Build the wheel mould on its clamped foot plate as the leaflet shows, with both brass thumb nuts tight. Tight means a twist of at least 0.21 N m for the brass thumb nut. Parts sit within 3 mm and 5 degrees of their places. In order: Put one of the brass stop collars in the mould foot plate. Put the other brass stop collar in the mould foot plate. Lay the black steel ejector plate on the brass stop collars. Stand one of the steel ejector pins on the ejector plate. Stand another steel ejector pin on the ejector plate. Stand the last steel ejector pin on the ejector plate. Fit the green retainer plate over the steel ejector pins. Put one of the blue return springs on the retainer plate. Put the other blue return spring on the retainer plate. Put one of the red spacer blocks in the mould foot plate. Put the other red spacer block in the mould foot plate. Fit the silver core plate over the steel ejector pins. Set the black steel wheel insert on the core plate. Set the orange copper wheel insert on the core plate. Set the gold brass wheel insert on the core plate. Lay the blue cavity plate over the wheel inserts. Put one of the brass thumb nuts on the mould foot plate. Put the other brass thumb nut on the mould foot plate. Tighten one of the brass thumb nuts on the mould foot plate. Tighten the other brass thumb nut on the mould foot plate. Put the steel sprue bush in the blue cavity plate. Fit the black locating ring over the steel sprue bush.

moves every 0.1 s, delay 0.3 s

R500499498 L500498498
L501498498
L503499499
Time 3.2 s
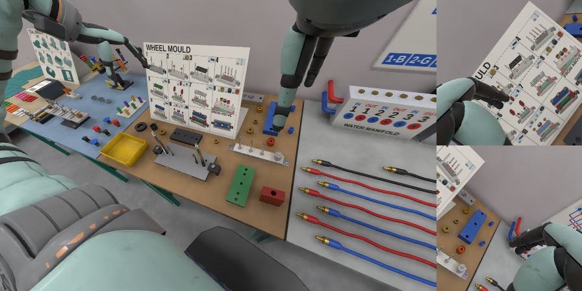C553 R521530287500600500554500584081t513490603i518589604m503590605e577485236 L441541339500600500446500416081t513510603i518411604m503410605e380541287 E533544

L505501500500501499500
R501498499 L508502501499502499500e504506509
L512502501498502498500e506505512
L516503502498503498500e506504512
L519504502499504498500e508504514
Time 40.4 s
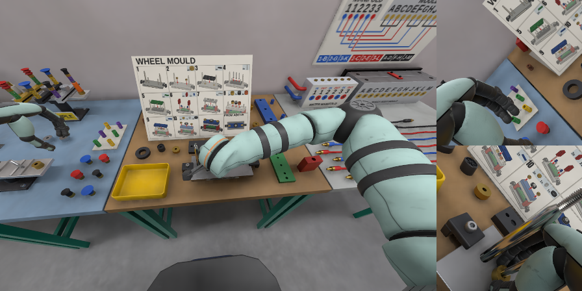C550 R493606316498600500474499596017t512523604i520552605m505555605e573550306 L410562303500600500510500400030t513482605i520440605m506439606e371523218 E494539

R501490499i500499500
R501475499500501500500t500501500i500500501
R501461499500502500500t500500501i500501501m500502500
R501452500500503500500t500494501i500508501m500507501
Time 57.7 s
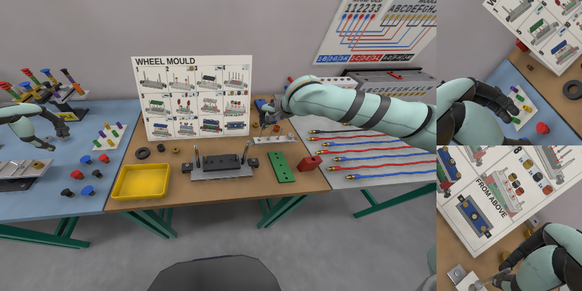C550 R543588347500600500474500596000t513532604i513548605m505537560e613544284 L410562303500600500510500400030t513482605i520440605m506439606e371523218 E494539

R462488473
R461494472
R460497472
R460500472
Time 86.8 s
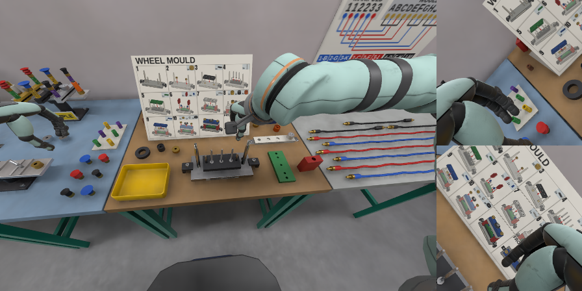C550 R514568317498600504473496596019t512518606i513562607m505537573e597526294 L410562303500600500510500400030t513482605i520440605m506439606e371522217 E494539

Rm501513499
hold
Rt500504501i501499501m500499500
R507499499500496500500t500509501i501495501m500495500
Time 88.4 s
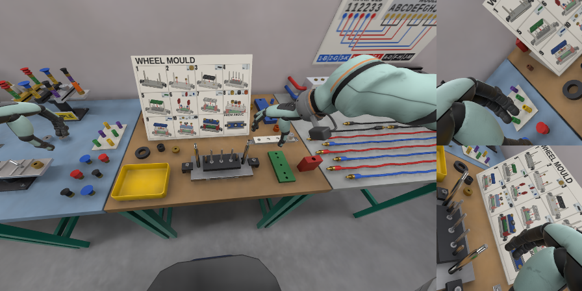C550 R538572318497600502428497569069t513498604i520580606m505580605e623533270 L410562303500600500510500400030t513482605i520440605m506439606e371523218 E494539

R522515500500482499500
R520518499500482499500
R517520499500482499500
R514521500500482499500
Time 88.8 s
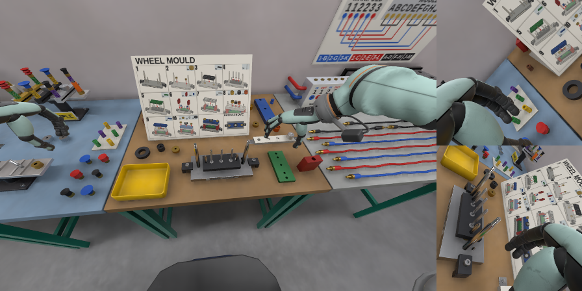C550 R550578318498600500410498544069t513499604i520580606m505580605e628534261 L410562303500600500510500400030t513482605i520440605m506439606e371523218 E494539

R512523500501483499500
R509524499501483499500
R506525499500483499500
R503523499500485499500
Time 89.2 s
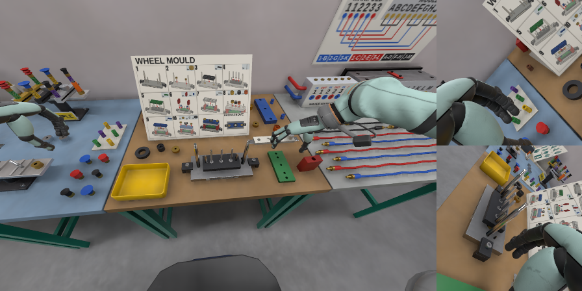C550 R557587318498600500402498518069t513499604i520580606m505580605e628539262 L410562303500600500510500400030t513482605i520440605m506439606e371523218 E494539

R502519499500488499500
R501511499500493499500
R500504499
hold
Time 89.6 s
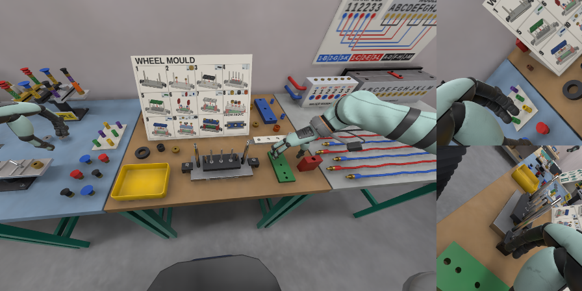C550 R559598318499600500400499494069t513499604i520580606m505580605e627546266 L410562303500600500510500400030t513482605i520440605m506439606e371523218 E494539

R500498498
hold
R500506499501500500500
R500517498
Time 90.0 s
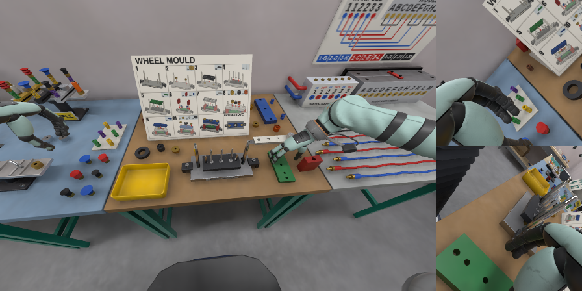C550 R559601318500600500400500490069t513499604i520580606m505580605e626547266 L410562303500600500510500400030t513482605i520440605m506439606e371523218 E494539

R500520498
R500516499
R500509499
hold
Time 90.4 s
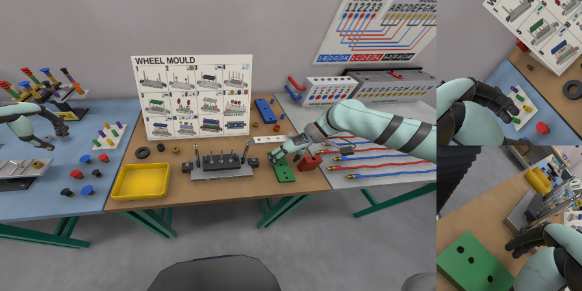C550 R560604318500600500400500490069t513499604i520580606m505580605e626549266 L410562303500600500510500400030t513482605i520440605m506439606e371523218 E494539

R500499499
Rt500502500m500499500
Rt500505500i500496500m500495500
Rt500505500
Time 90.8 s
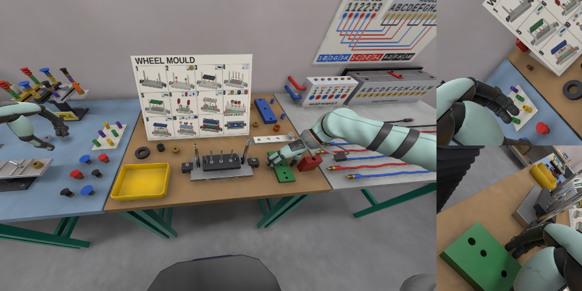C550 R559610318500600500400500490069t513499604i520580606m505580605e626551267 L410562303500600500510500400030t513482605i520440605m506439606e371523218 E494539

Rt500505500m500495500
Rt500505500i500496500m501495500
Rt500505500i500496500m501495500
Rt500505500i500496500m500495500
Rt500500501i500496500m499500500
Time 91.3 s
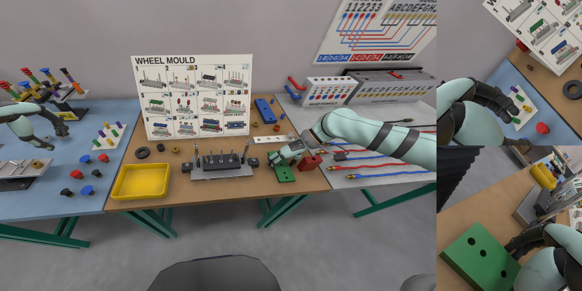C550 R559610318500600500400500490059t513504604i520576606m505575605e626551267 L410562303500600500510500400030t513482605i520440605m506439606e371522218 E494539

Rt500499500i500496500
Rt500511499m500495499
Rt502529495i499489499m500486497
Rt504543487i498481497m500479494
R500498499500501500500t504543486i498479497m500478494
R500489499500504500500t504543485i498477496m500477494
R500477499500508500500t504543485
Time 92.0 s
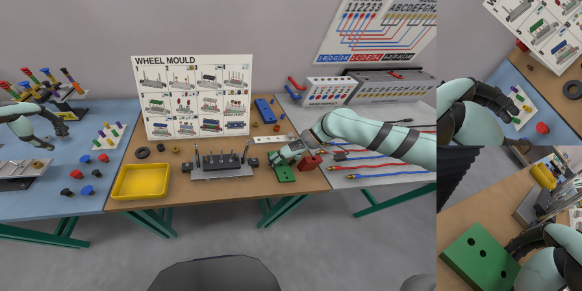C550 R559610318500600500400500490051t513508604i520572606m505572605e626551267 L410562303500600500510500400030t513482605i520440605m506439606e371523218 E494539

R499467498500513500500
R498462498500516500500
R496460499500518500500
R494460499500518500500
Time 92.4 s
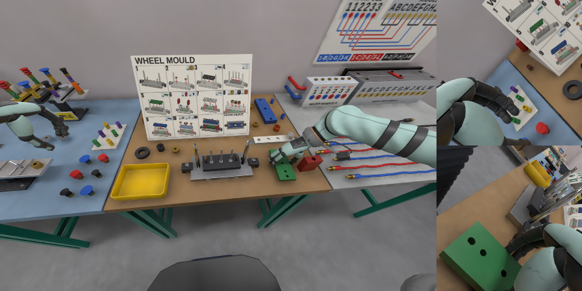C550 R560603318500600500400500499049t513509605i520571605m506571605e628546264 L410562303500600499510499400030t513482605i520440605m506439606e371522217 E494539

R491461499500518500500
R488463499500518500500
R484465499500518500500
R480466498500518500500
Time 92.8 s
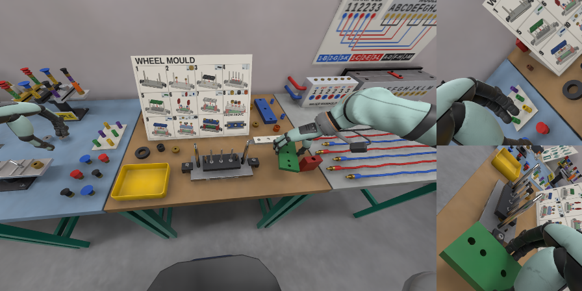C550 R557587318501600500404501527049t513509605i520571605m506571605e628536259 L410562303500600500510500400030t513482605i520440605m506439606e371523218 E494539

R475470498500518501500
R471475498500518501500e489495521
R467480498500518501500
R465484498500518500500
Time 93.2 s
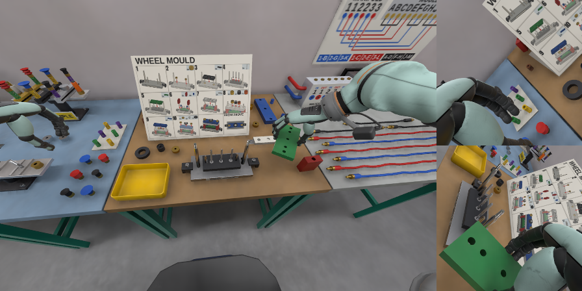C550 R551573318501600500413501549049t513509605i520571605m506571605e627533261 L410562303500600499510499400030t513482605i520440605m506439606e371523218 E494539

R464489498500518500500
R462492498500519501500
R462496497500519501500
R463500497501518500500
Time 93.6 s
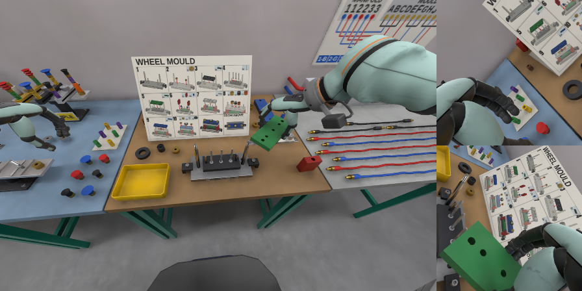C550 R537566318501600500430501571049t513509605i520571605m506571605e620531273 L410563303500600499510499400030t513482605i520440605m506439606e371523218 E494539

R464505497501518500500
R465511498500518501500
R471519498500518501500
R479527498500518501500
